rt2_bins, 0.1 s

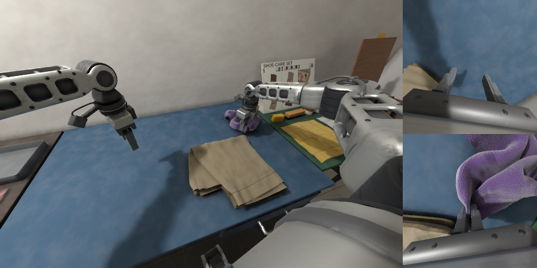R 486 -481 826, 0 0 -100, 21 -98 0, 8. L 504 23 952, 0 0 -100, 96 29 0, 59. Base. Head -28 42. Camera 114 -39 1267, 66 -35 -67, -47 -88 0

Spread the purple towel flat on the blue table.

0 129 127 137 128 128 128 236 128 128 128 128 128 128 119 128 128 128 128 128
